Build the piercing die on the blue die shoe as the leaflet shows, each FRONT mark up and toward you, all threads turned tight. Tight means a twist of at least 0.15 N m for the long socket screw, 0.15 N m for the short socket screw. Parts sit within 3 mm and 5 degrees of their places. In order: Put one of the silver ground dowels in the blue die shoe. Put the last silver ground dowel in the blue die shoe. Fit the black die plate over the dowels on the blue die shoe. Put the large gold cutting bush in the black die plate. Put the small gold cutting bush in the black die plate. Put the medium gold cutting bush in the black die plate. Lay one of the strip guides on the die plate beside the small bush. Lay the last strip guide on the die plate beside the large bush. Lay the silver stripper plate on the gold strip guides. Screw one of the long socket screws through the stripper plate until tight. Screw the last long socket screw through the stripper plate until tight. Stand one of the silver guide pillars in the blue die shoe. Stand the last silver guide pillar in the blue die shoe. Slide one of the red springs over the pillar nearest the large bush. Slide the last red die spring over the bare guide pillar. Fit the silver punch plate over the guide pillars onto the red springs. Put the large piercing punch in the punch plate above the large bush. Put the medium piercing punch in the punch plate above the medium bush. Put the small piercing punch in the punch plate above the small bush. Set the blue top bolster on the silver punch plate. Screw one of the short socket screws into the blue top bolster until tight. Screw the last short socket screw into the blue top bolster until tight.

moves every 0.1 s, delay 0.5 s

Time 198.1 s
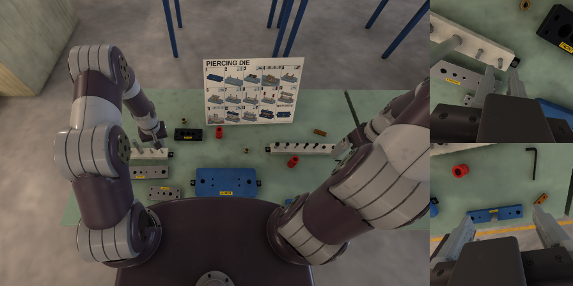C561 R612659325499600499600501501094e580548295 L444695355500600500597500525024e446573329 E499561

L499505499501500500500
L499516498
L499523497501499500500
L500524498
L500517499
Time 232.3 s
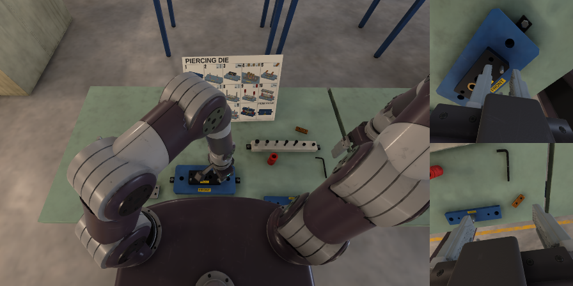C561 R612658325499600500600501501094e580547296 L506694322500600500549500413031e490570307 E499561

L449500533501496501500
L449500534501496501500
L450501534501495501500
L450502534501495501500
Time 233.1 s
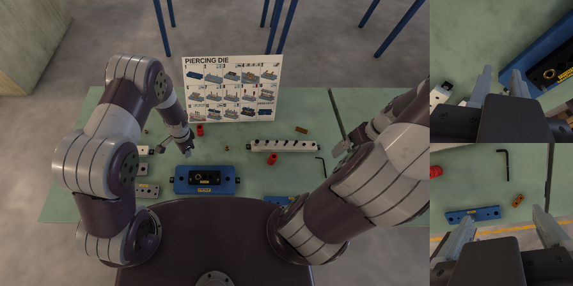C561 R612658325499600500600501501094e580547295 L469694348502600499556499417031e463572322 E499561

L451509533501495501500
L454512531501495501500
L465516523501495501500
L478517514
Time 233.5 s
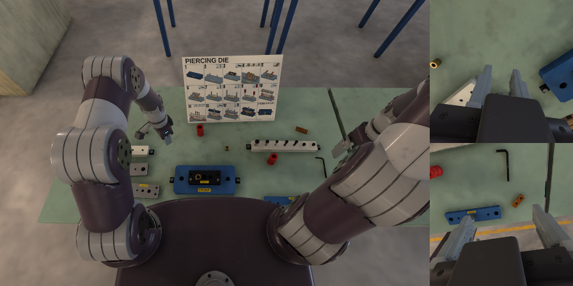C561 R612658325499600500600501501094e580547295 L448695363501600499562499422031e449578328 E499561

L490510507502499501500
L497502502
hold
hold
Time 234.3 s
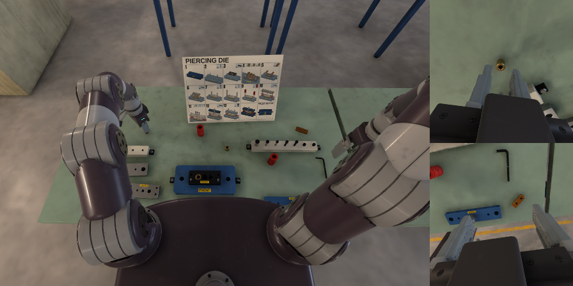C561 R612658324499600500600501501094e581546295 L421704382500600500570499428031e433598335 E499561

hold
hold
hold
L499507499
L498514499
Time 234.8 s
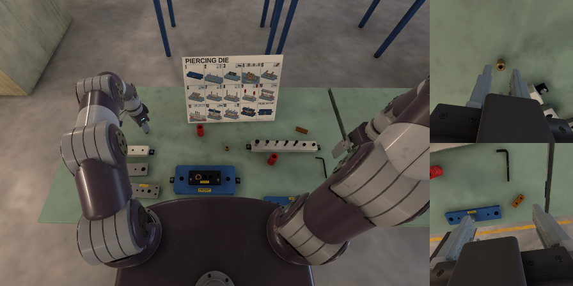C561 R612658325499600499600501501094e581547295 L421704382500600500570500428031e433598335 E499561

L498514500
L500512499
L500507499
hold
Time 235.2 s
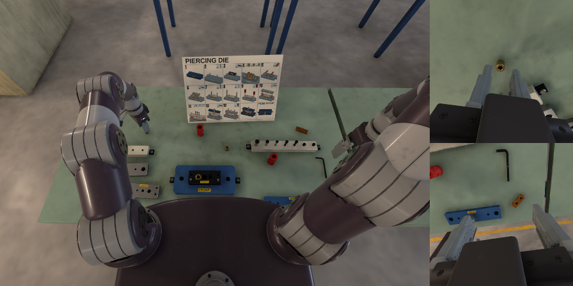C561 R612658325499600500600501500094e580547295 L422704383500600500570500428031e433598335 E499561

hold
L500499498500499500469
hold
L500499499
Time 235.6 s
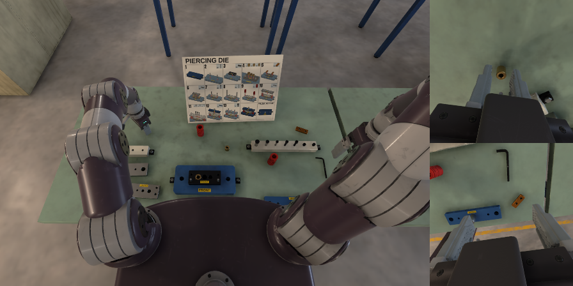C561 R612658325499600499600501501094e581547295 L421711383500600500570500428031e433603335 E499561

hold
hold
hold
L503486497
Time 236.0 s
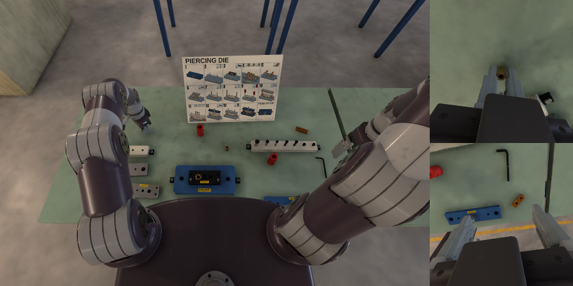C561 R612658325499600500600501500094e580547295 L421711383500600500570500429015e433604336 E499561

L508474493
L521470482
L535471472
L543476466
L546483463
L547488462
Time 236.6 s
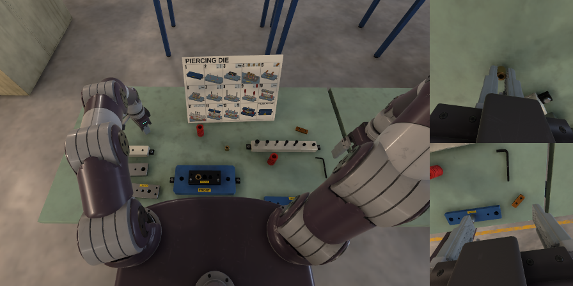C561 R612658324499600499600501501094e581547295 L422709382500600500571500429015e434601335 E499561

L547491462
L547493462
L547495462
L548497462
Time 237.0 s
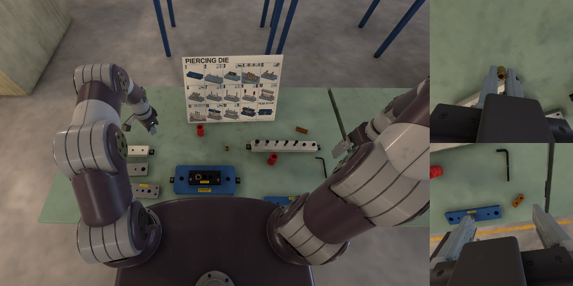C561 R612658325499600499600501500094e580547295 L435697372499600501571501429015e442584331 E499561

L549498463
L550499466
L551501468
L549504467
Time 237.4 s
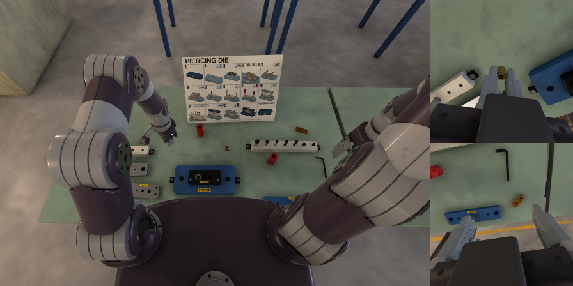C561 R612658325499600499600501500094e580547295 L456693355499600501571501429015e455573324 E499561

L542507466
L527511471
L513513477500501499500
L504508487
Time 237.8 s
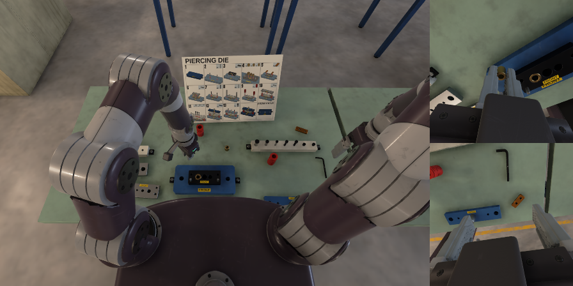C561 R612658325499600499600501500094e580547295 L478692340499600501571501429015e471570317 E499561

hold
hold
hold
L500503500
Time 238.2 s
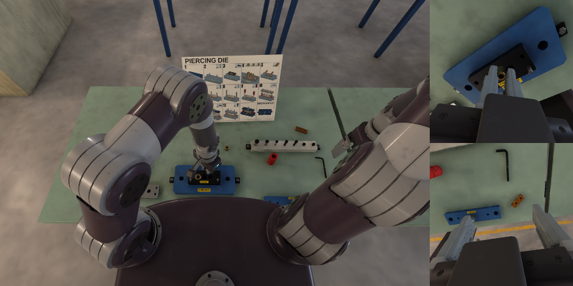C561 R611658325499600499600501500094e580547296 L495696327500600500571500429015e485571311 E499561

L500506500
L500506499
L499505499
hold
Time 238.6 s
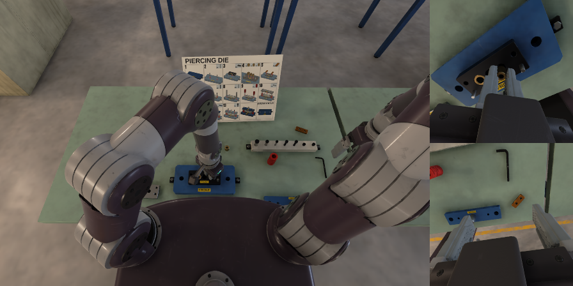C561 R611658325499600499600501501094e580547295 L497698323500600500570500429015e487573310 E499561

L500501500
hold
hold
L500504500
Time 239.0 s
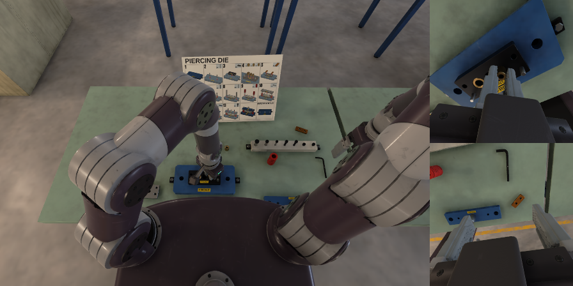C561 R612658325499600500600501500094e580547295 L497700323500600500570500429015e487575311 E499561

L500508500
L500506500
hold
hold
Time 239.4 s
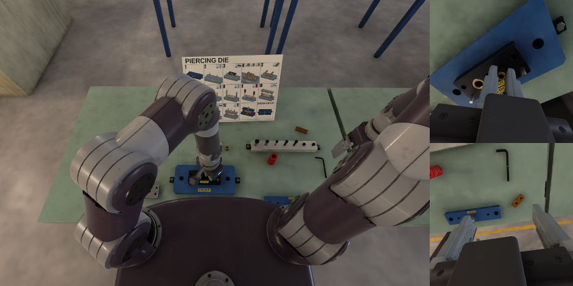C561 R612658325499600500600501501094e580547296 L497701323500600500570500429015e488576311 E499561

L500500500500500499510
L500500500500500499508
L499500499500500500500
hold
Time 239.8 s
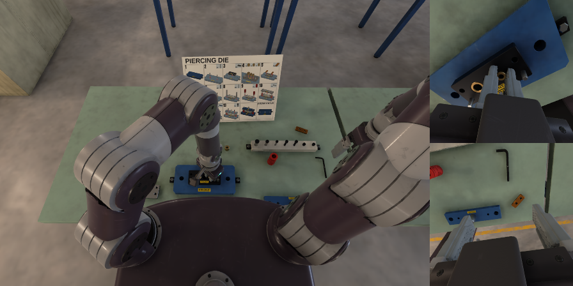C561 R612658325499600500600501501094e580547296 L497703324500600500570500429015e488578312 E499561

hold
hold
R483500505500498500460 L499488500
R465502511500497500460 L498475502
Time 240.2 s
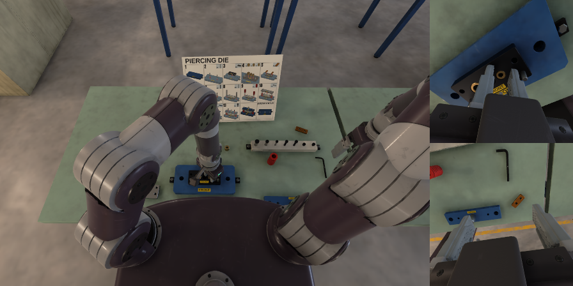C561 R612658325499600499600501500094e580547296 L497703324501600500570500429023e488578312 E499561

R452504515501496500460 L492464510
R445505517501496500474 L484458517500502500500
R442507519501496500500 L473459516499504500500
R442509519501496501500 L461466510499505501500
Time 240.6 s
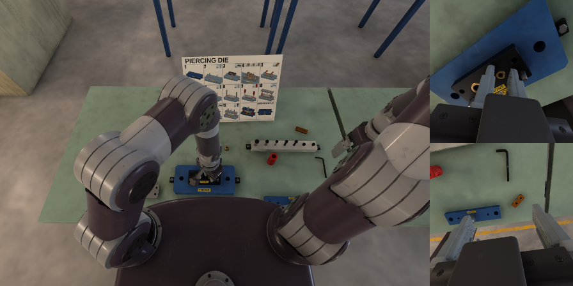C561 R611658325499600500600501501094e580547296 L497703324500600500570500429023e488578312 E499561

R442510519501496501500 L453472503500505501500
R443511518501496501500 L449477497500505501500
R443513518501496501500 L446479494500505501500
R444514518501496501500 L445482495500506501500
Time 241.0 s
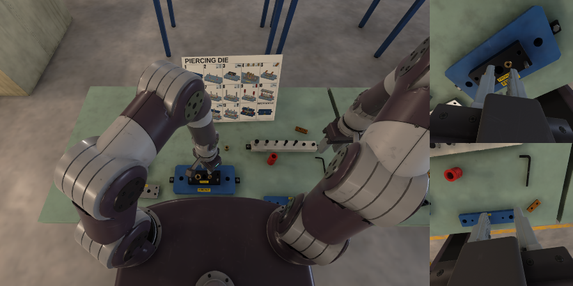C561 R592661332500600499600500506036e570545300 L494689328501600501569500428023e481565309 E499561

R443516518501496501500 L444484497499506501500
R444519518501496501500 L444485498499505501500
R446522518501496502500 L444487496500506501500
R447525517501496502500 L443488492500506502500
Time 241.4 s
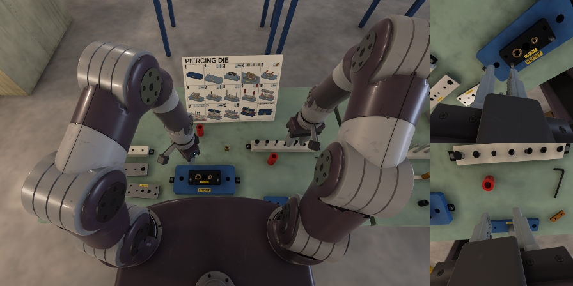C561 R565666341501600499599499513036e555549309 L472675331501600500563500422023e462552303 E499561

R451530515501497501500 L445489491499506502500
R455535514501497501500 L444490494499506501500
R463540512501497501500 L443492498500506501500
R473542509501497501500 L443494501500506502500
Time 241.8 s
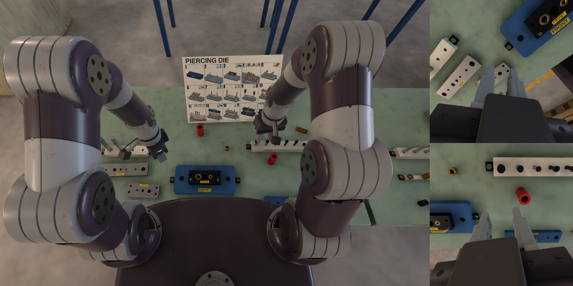C561 R544673349501600499598499518036e545554316 L451669330502600500557499418023e451548300 E499561

R485535505501498502500 L444495501499506502500
R494525502 L443496501499507502500
R499512500 L445498500500507502500
L446500500500507501500
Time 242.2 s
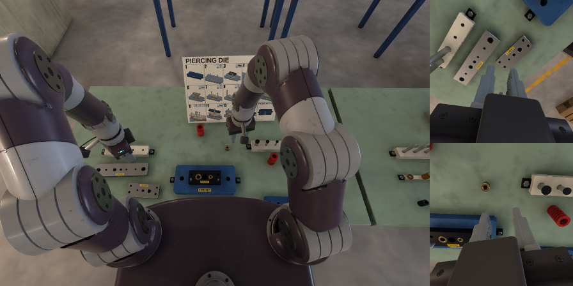C561 R523687356501600499597499523036e530568325 L426664328502600500548499413023e439546296 E499561

L456503500500506501500
L469506500500505502500
R501500500 L484504500
hold
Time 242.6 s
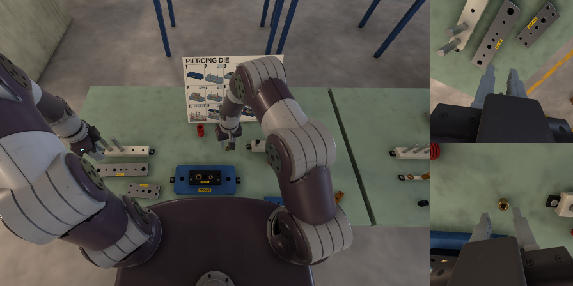C561 R515702359501600499597500526036e524582330 L401662329501600500540499408023e427549295 E499561

L501499499
hold
hold
hold
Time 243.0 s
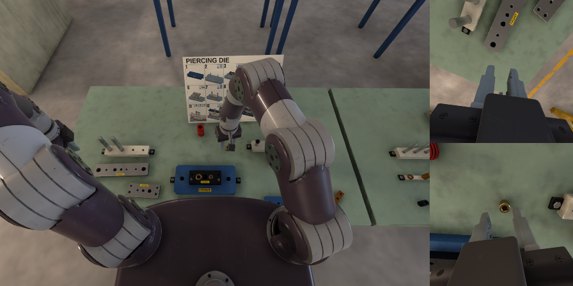C561 R515703359500600500597500526036e525583331 L382664330501600500531499405023e416555297 E499561

R501499499
L502499498
hold
hold
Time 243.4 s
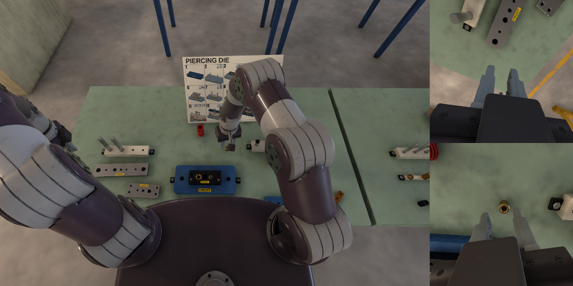C561 R515703359500600500597500526036e524583331 L380664330500600500530500405023e415556297 E499561

R501498499
hold
R502504499
R504512500
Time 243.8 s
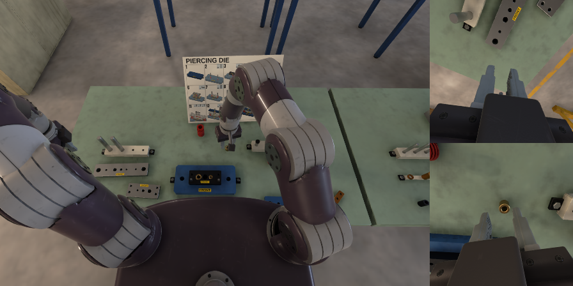C561 R515703359500600500597500526036e525583331 L380664330500600500530500405023e415556297 E499561

R504516500
R503516499
R502512499
hold
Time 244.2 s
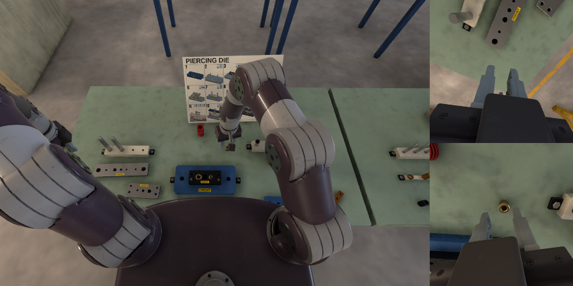C561 R515703359500600500597500526036e524583331 L380664329500600500530500405023e415556297 E499561

hold
hold
R500499499500500500464
hold
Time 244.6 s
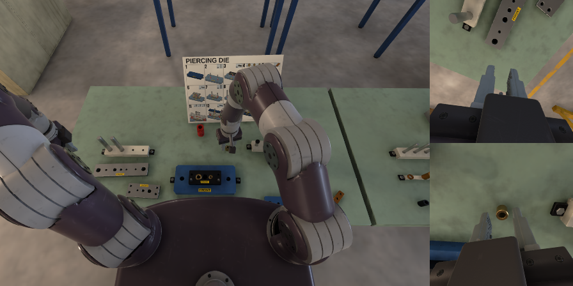C561 R516710359500600500597500526036e525588332 L380664329500600500530500405023e415556297 E499561

hold
hold
hold
hold
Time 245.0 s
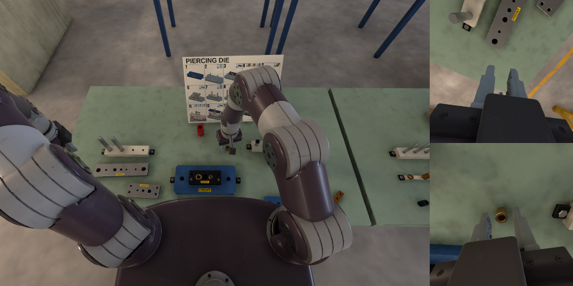C561 R516711359500600500597500526036e525589333 L380664329500600500530500405023e415556297 E499561

R501489498
R499477495500498500500
R492469485500493500500
R485468475500489500500
R479472466499487500500
R475479459499485500500
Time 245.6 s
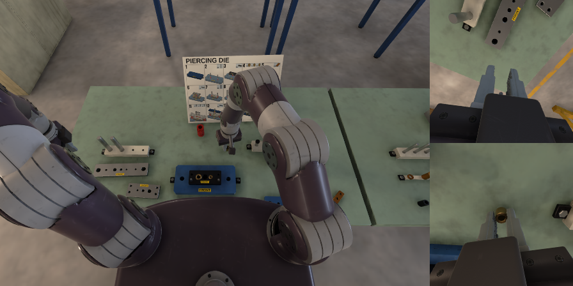C561 R516711359500600500597500526018e524589333 L380664329500600500530500405023e415556297 E499561

R473487456499484500500
R473492456499483500500
R474497456499483500500
R475502459499484500500
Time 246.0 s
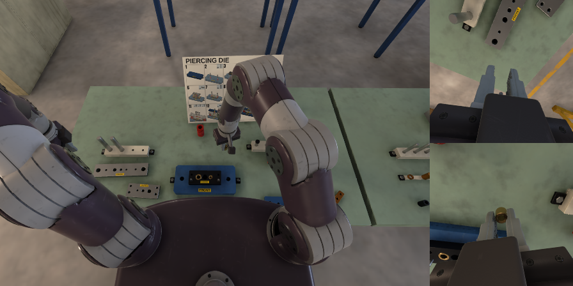C561 R512699353500600501594500535018e522577327 L380664329500600500530500405023e415556297 E499561

R483509471499488501500
R491513483499493501500
R497509492
R500502497500499501500
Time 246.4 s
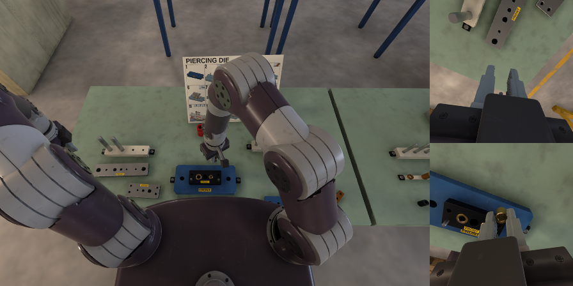C561 R501692335501600501583499556018e513569316 L380664330500600500530500405023e415556297 E499561

hold
R501499499
R501500499
R501505500
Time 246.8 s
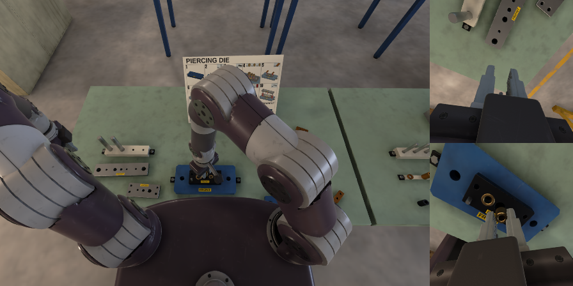C561 R493696323501600500571500570018e505571310 L381664330500600500530500405023e416556298 E499561

R501510501
R501510501500500500500
R501506500
R501502499
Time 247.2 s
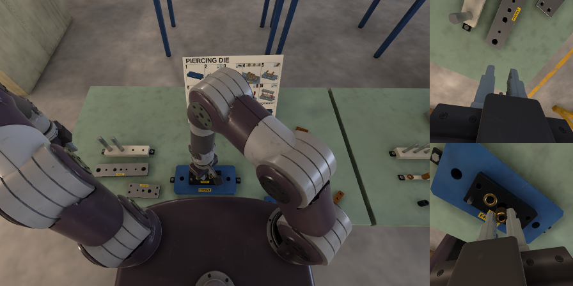C561 R492696322500600500571500571018e504571309 L380664330500600500530500405023e415556297 E499561

hold
hold
R501504499
R501508499
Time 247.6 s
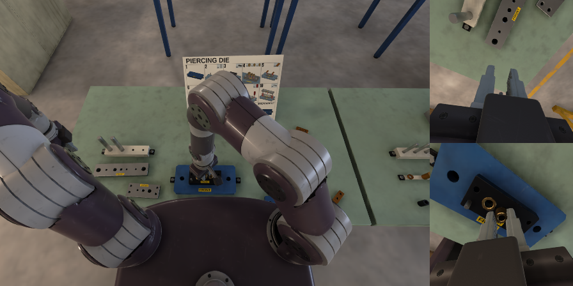C561 R493700323500600499571500571019e503575311 L380664330500600500530500405023e415556297 E499561

R501506499
hold
hold
hold
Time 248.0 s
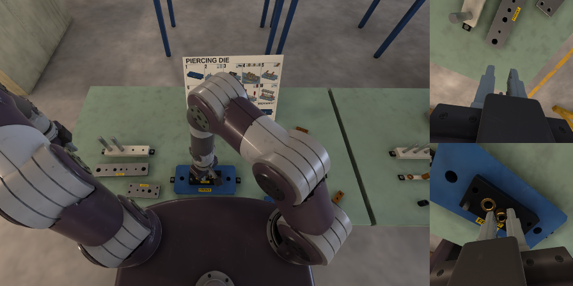C561 R493701323500600500571500571018e503575311 L380664330500600500530500405023e415556297 E499561

R501499499500500500510
R501499499500500500508
hold
hold
hold
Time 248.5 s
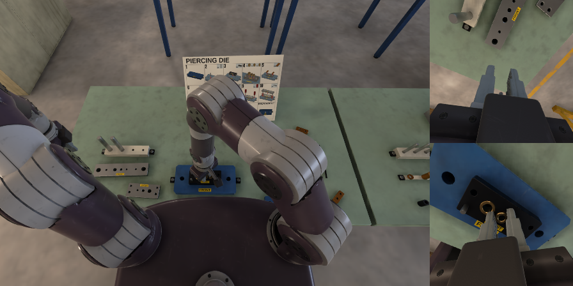C561 R493703323500600500571500571018e502578312 L380664330500600500530500405023e415556297 E499561

hold
R504490501500501500500
R510481504500503500500
R525481512500509500500
R539485521500514500540
R547489526500516500540
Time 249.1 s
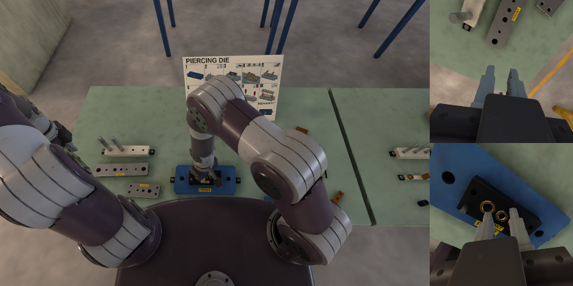C561 R493703323500600500571500571026e502578312 L380664330500600500530500405023e415556297 E499561

R551492527500516499531
R552495526500515499500
R551496526501514499500
R550497527501514499500
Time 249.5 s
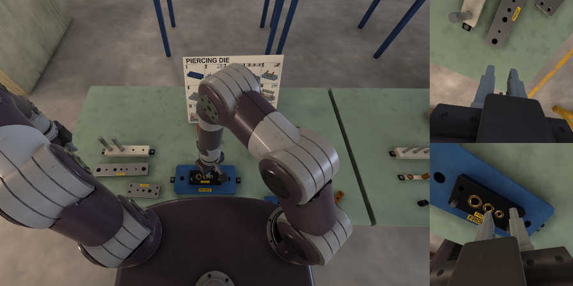C561 R500696327500600500577500564027e508572313 L381664330500600500530500405023e416556298 E499561

R551498527500514499500
R552499527500514499500
R552500527501514499500
R552501527501514499500
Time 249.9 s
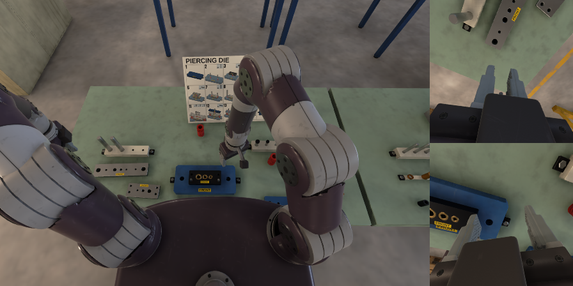C561 R522693339499600499590501544071e525569321 L380664330500600500530500405023e415556297 E499561

R552502527500514499500
R551503526500514499500
R551504526501515499500
R552505527501515498500
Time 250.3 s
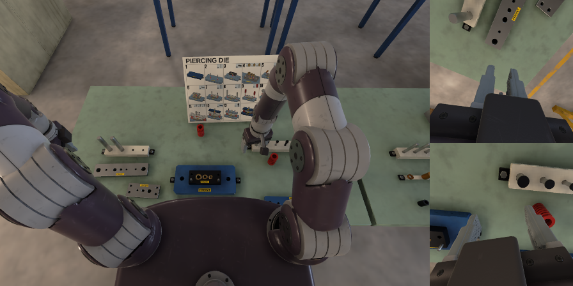C561 R543693351499600499597501524071e543570327 L380664330500600500530500405023e415556297 E499561

R552506527501514499500
R551508526500515499500
R550510526500515499500
R547514525501515499500
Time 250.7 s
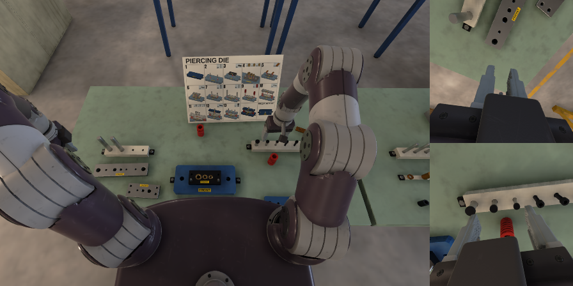C561 R565694363499600499600501502071e558574330 L380664329500600500530500405023e415556297 E499561

R543517522501515499500
R532519516501512499500
R518519509501507499500 L500499499
R508511504
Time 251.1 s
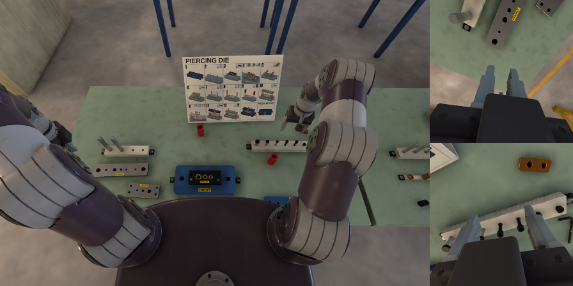C561 R588697374499600499598501480071e571585333 L380664329500600500530500405023e415556297 E499561

R502503501501501499500
R500500499
hold
R500501499
